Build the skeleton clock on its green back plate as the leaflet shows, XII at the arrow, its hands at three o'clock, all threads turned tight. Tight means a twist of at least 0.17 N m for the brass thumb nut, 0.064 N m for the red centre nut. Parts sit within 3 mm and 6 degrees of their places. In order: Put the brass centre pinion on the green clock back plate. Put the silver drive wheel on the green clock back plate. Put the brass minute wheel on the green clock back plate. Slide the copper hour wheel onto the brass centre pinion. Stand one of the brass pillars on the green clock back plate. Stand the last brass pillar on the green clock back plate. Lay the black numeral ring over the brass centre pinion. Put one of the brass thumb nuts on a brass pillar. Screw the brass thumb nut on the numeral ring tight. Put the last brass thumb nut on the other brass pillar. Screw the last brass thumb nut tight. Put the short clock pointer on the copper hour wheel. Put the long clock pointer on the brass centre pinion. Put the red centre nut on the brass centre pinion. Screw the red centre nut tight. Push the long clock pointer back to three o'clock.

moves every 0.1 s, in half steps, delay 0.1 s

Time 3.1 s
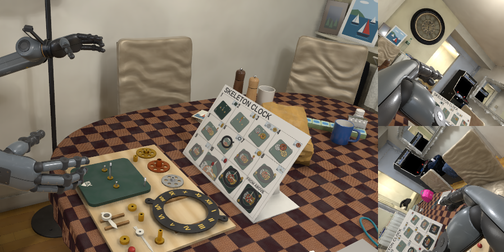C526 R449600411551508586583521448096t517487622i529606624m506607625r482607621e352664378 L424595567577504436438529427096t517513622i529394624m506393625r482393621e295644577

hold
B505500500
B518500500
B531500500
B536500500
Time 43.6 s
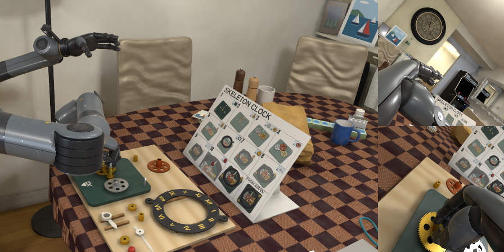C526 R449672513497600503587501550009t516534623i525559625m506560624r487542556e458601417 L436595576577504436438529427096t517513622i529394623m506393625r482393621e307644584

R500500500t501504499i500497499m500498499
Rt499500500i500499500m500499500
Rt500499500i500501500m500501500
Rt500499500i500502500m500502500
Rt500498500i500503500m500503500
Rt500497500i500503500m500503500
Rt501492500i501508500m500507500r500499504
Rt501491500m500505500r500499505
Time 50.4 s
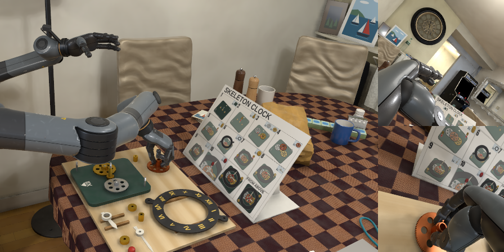C526 R492675533497600504599503513013t517531623i525560625m506560625r487540559e460609440 L436595576577504436438529427096t517513622i529394623m506393625r482393621e307644584

R474466480500502500500r500501499
R458456464500504500500
R439452452t501509498i500494498m500496498r500501499
R429452442500504500500t501510498m500495498r500501499
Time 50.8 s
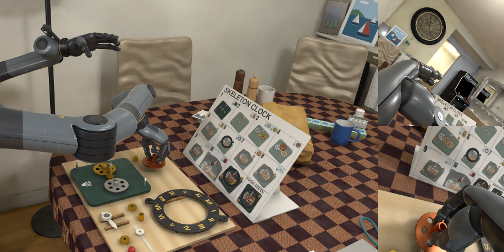C526 R487668529497600504599502512013t517531623i525560625m506560625r487541558e461605435 L436595576577504436438529427096t517513622i529394623m506393625r482393621e307644584

R423454436t501511497r500501499
R422454434499504503500r500501499
R423456436499506503500
R429464442i499494498
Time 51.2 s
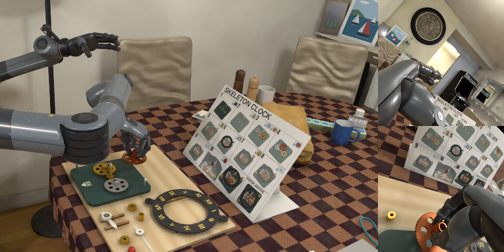C526 R471658515498600505600502509012t517531623i525560625m506559625r486542556e459598422 L436595576577503436438529427096t517513622i529394623m506393625r482393621e307644584

R437474449498504501500
R455494464
R473508478
R487514489
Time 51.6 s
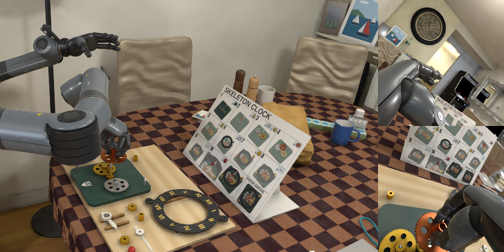C526 R458653505498600505600502506012t517532623i525560625m506560625r486543556e456594415 L436595576577503436438529427096t517513622i529394623m506393625r482393621e307644584

R496512498
R500508500498500501500
hold
hold
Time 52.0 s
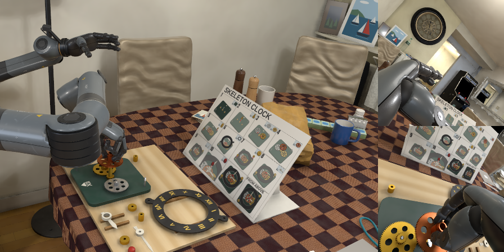C526 R456656503497600504600503506012t517532623i525560625m506560625r486543556e456595414 L436595576577504436438529427096t517513622i529394623m506393625r482393621e307644584

hold
R500502500501500497500
R500506500501500495500
R500516500
R500524500501500497500
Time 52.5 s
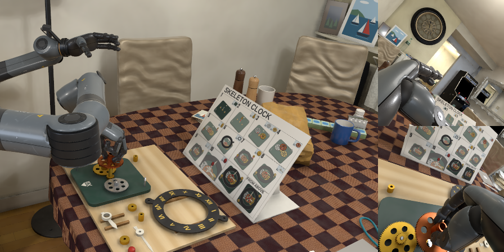C526 R456657503499600504600501506012t517532623i525560625m506560625r486543556e456595415 L436595576577504436438529427096t517513622i529394623m506393625r482393621e307644584

R500524500
R498518501
R497512499
R499506498
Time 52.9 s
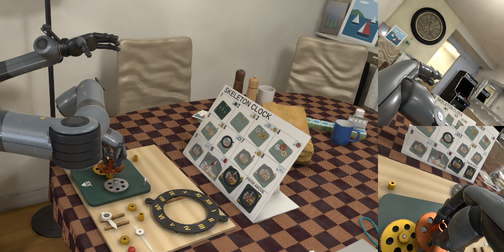C526 R456662503500600504600500506012t517532623i525560625m506560625r486543556e457597415 L436595576577504436438529427096t517513622i529394623m506393625r482393621e307644584

hold
R500500500
hold
hold
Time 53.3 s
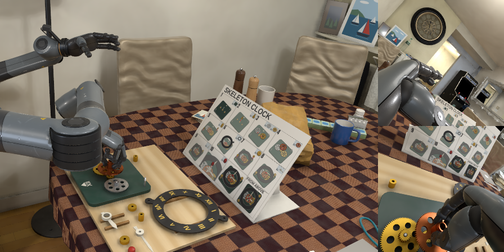C526 R456663503500600504600500506012t517532623i525560625m506560625r486543556e457598415 L436595576577504436438529427096t517513622i529394623m506393625r482393621e307644584

R500502500
R500508500
R500514500
R498518501
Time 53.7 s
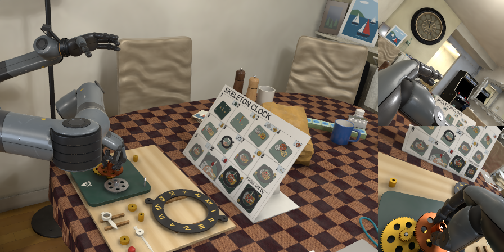C526 R456664503500600504600500506012t517532623i525560625m506560625r486543556e457598416 L436595576577504436438529427096t517513622i529394623m506393625r482393621e307644584

R498516501
R500512500
R499508498
R499504498t500510497
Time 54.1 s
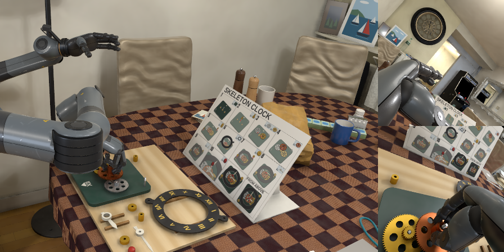C526 R456667504500600505600500506012t517532623i525560625m506559625r486543556e457600416 L436595576577504436438529427096t517513622i529394623m506393625r482393621e307644584

R500504500
R500504500500500500500
hold
hold
R500500500
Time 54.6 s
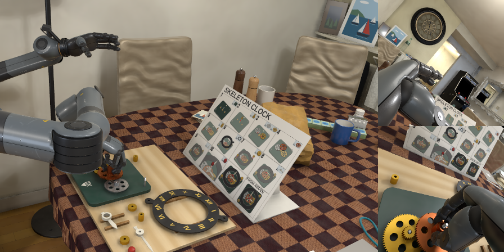C526 R456667504500600505600499506012t517532623i525560625m506559625r486543556e457600416 L436595576577504436438529427096t517513622i529394623m506393625r482393621e307644584

R500498500
R500496500
R500494500
R498494501
hold
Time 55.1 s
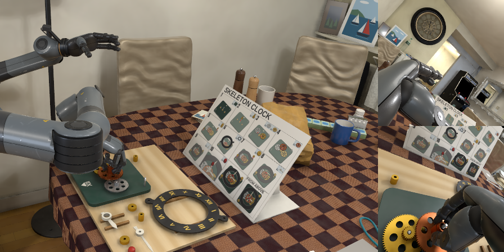C526 R456667504500600505600500506012t517532623i525560625m506560625r486543556e457600416 L436595576577504436438529427096t517513622i529394623m506393625r482393621e307644584

hold
R500498500
hold
R500502500
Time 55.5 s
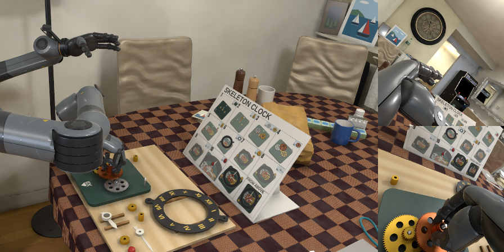C526 R456666504500600505600500506012t517532623i525560625m506560625r486543556e457600416 L436595576577504436438529427096t517513622i529394623m506393625r482393621e307644584

R500504500
R499506498502500499500
R499504498
hold
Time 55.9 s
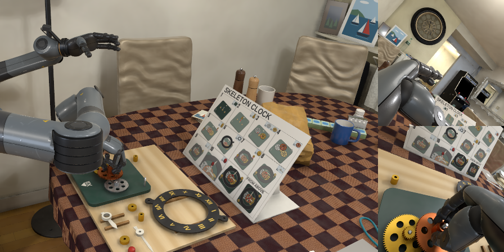C526 R456667504501600505600499506012t516532623i525560625m506560625r486543556e457600416 L436595576577504436438529427096t517513622i529394623m506393625r482393621e307644584

hold
R500500500
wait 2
R500500500
R500502500
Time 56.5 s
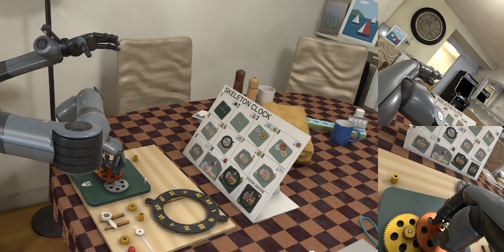C526 R456668504501600505600499506012t516532623i525560625m506560625r486543556e457600416 L436595576577504436438529427096t517513622i529394623m506393625r482393621e307644584

R500504500
R500506500
hold
R500502500
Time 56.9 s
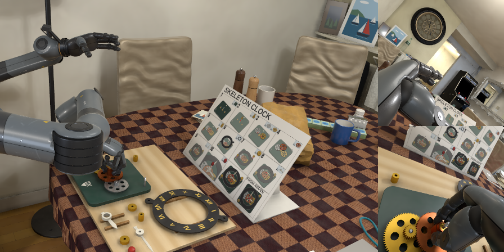C526 R456669504501600505600499506012t516532623i525560625m506560625r486543556e457601416 L436595576577504436438529427096t517513622i529394623m506393625r482393621e307644584

hold
hold
hold
R500500500t501505499i500497499m500497499
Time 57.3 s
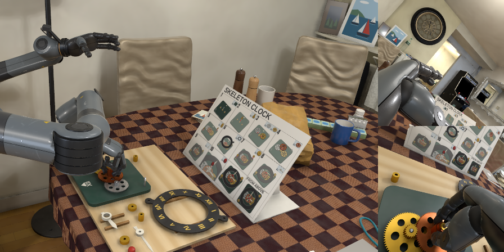C526 R456669504501600505600499506012t516532623i525560625m506560625r486543556e457601416 L436595576577504436438529427096t517513622i529394623m506393625r482393621e307644584

Rt501500500i500499500m500499500
Rt500499500i500501500m500501500
Rt500499500i500502500m500502500
Rt500498500i500502500m500503500
Rt500498500i500503500m500503500
Rt500492500i501509500m500509500r500499504
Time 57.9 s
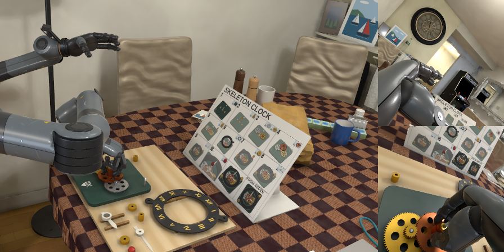C526 R456669504501600506600499506017t517529624i525562625m506562625r486543556e457601416 L436595576577504436438529427096t517513622i529394623m506393625r482393621e307644584

Rt500494500r500499505
Rt500497500i501505500r500500506
Rr500499506
Rr500499505
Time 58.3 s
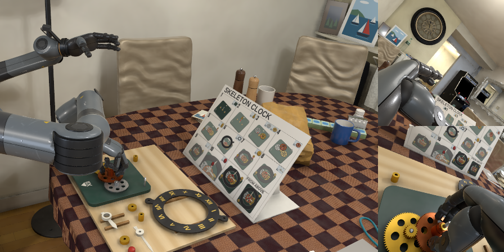C526 R456669504501600506600499506031t517523624i526570625m506570625r487542561e457601416 L436595576577504436438529427096t517513622i529394623m506393625r482393621e307644584

hold
Rr500499502
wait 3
Lm500501500
Lm500515500r501508501
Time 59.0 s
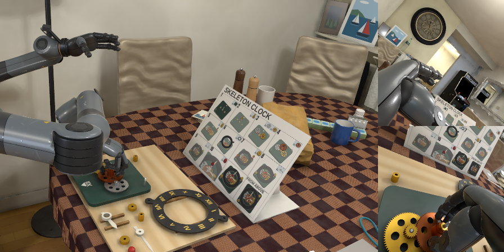C526 R456669504501600505600499506031t517524624i526570625m506571625r487540567e457601416 L436595576577504436438529427096t517513622i529394623m506393625r482393621e307644584

Lm500547486r503537497
Li500501500m500555466r505562472
Lm500542454r504555453
Lm500518465r501527452
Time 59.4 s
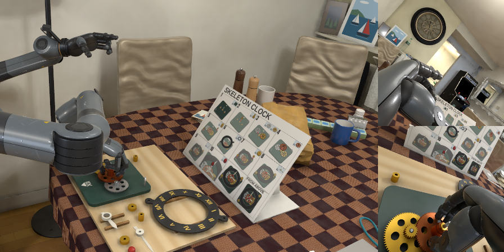C526 R456669504501600505600499506031t517524624i526570625m506571625r487540567e457601416 L436595576577504436438529427076t517513622i529395624m506446601r486446606e307644584

hold
hold
Lr500500497
R500496500 L501502497t500495502i499510502m500500499
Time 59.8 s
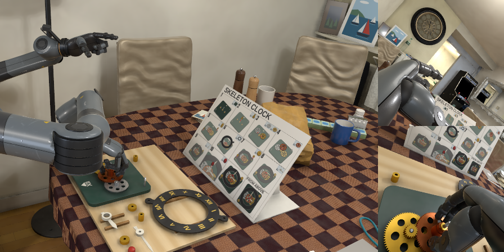C526 R456669504501600506600499506031t517524624i526570625m506571625r487540567e457601416 L436595576577504436438529427071t517513622i529395624m506456576r487460568e307644584

R500488500 L504508495499496503500t500489502i498516502r500500499
R499478498 L509518488499492510500i499515501e476446523
R499470498500502500500 L511528480498490513500t500490500i499511499e475428529
R502464496502504499500 L513538474497488515500t500489500i499510500e488452519
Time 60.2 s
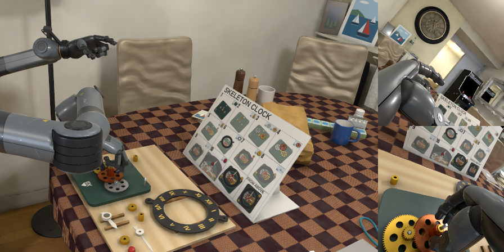C526 R456666504501600506600499506031t517524624i526570625m506571625r487540567e457600416 L437598574579507439439526425053t517503624i527411625m506456575r487460567e305638587

R507462489504508500500 L518548471496484521500t500489500i499512500e516518495
R513460483509514499500 L525554471495478526500t500488500i499512500e542564477
R520466474513520499500 L527558470495474526500t500490500i499512500
R525470467518526499500 L527558468496474528500t500491500i500505500
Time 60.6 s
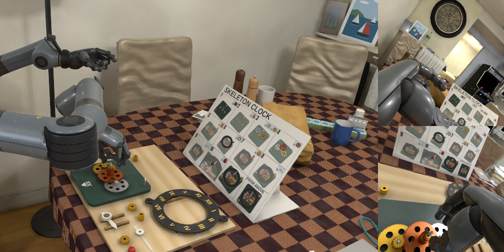C526 R458658501502599510600498498031t517524624i526570625m506571625r487540567e456596412 L442610568584518449447514417032t517489624i526425625m506456575r487460567e307640586

R526474461520528498500 L528558465496476528500t500492500i500505500e558532484
R528476460520530498500 L527560463496476528500t500492500i500504500e559518491
R526478461520530498500 L527560463496476528500t500501500i500502500
R527476463520532498500 L528560465496476528500t500492498i499511497m500500499r500500499
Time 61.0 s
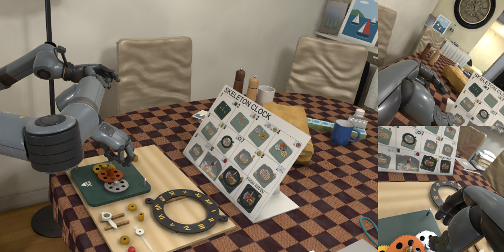C526 R464652493507597523597499476031t517524624i526570625m506571625r487540567e450591403 L448623561587533464461502408019t517479624i525432625m506456575r487460567e319648582

R527476463520530498500 L529560462496476528500t500498500i500501500m500501500r500500499e573500490
R527476463520530498500 L530562459496476528500t500495500m500500501r500501500e575458514
R527476463520530498500 L531562461496476528500t500498500i500500501m500500501r500500501e580430525
R527476463520530498500 L529560467496476528500t501488498i499511497m500500497r500500498e585438510
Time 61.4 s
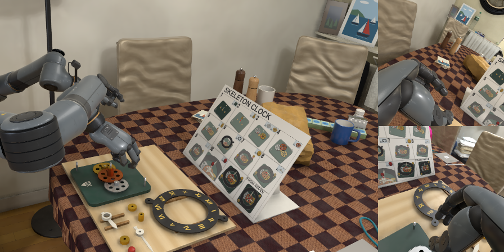C526 R471647486516592535589502454031t517524624i526570625m506571625r487540567e444586394 L454637553584550477478492403014t517476624i525434625m506456575r487460567e335646581

R525478464520530498500 L528560465496476528500t500499500i500498500m500500499r500499500e585458492
R524480465518528499500 L528560465494478529500e585470475
R519488470516524500500 L530560464494478529500m500500502r500500501e583470467
R516496479511518498500 L530562464493478527500m500500501e582468461
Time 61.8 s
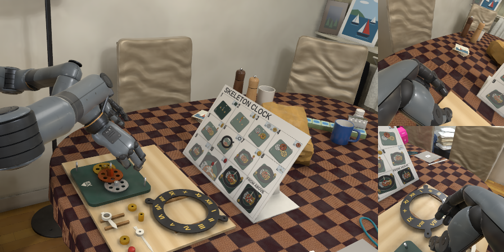C526 R476643479525587543577509437031t517524624i526570625m506571625r487540567e437582388 L460651546575565489498486401011t517473623i525434625m506456574r487459566e353636580

R509504488506510499500 L530562464495478526500e580462458
R504506495503504501500 L529560467496478525500e574464452
R501504497 L523552472496482521500e560470456
L516542479496488516500e541478464
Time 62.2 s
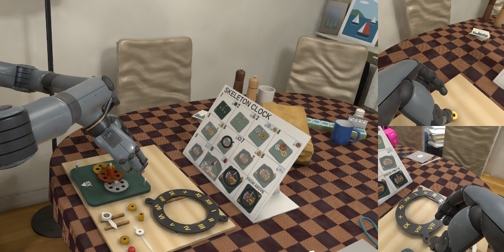C526 R478643476528585545573512432031t517524624i526570625m506571625r487540567e435581387 L466665539562578499518484403013t517474623i525433625m506456575r487460567e370629571

L507530489497494511500e525484479
L504518495e513488490
L502508499500498500500
hold
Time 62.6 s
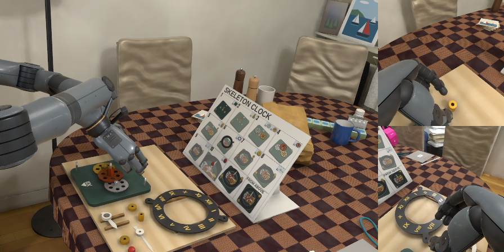C526 R478643476528585545573512432031t517524624i526570625m506571625r487540567e435581387 L467671537557582501523484404013t517474623i525433625m506456575r487460567e376625565

hold
hold
L503504501
L505510501e504490500
L508518502499502503500e510482497
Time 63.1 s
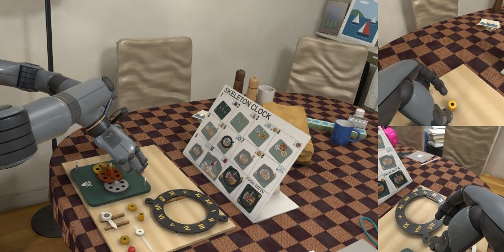C526 R478643476528585545573512432031t517524624i526570625m506571625r487540567e435581387 L467671537558582501524484404013t517474623i525433625m506456575r487460567e376625565

L514522504e510482494
L514524504e511488491
R500500500 L512520505e509490492
L506514503e507488496
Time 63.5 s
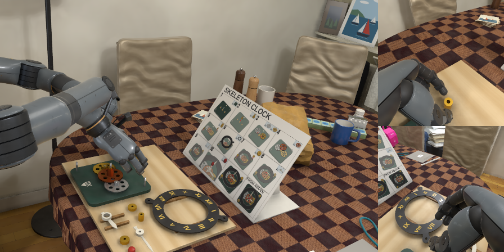C526 R478643476528585545573512432031t517524624i526570625m506571625r487540567e435581387 L470676538557582500523485404013t517474623i525433625m506456575r487460567e378622564

L504506500e505490497
hold
L500500500
hold
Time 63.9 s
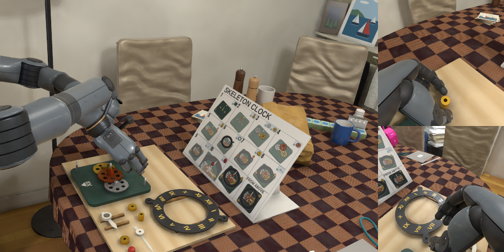C526 R478643476528585545573512432031t517524624i526570625m506571625r487540567e435581387 L471678538557582500523484404013t517474623i525433625m506456575r487460567e379620563

hold
Lt500497500i500503500
Lt500495500i500505500
Lt500495500
Lt500496500i500505500
Lt500496500i500505500
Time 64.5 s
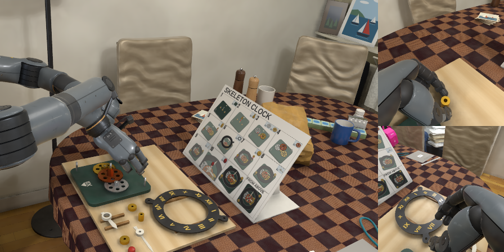C526 R478643476528585545573512432031t517524624i526570625m506571625r487540567e435581387 L471678538557582500523484404006t517470623i525437625m506456575r487460567e379620563

Lt500496500i500505500
Lt500501500i500502500
Lt500497499i499505498m500500499r500500499
Lt501494498i500507497m500500497r500500497
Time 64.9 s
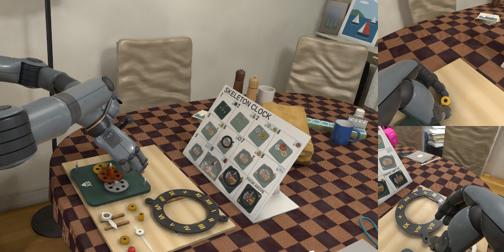C526 R478643476528585545573512432031t517524624i526570625m506571625r487540567e435581387 L471678538557582500523484404004t517469624i525440625m506456575r487460567e379620563

Lt501493498
Lt501492498m500500497r500500497
L500498500m500500497r500500497
L500496500m500500497r500500497e504486500
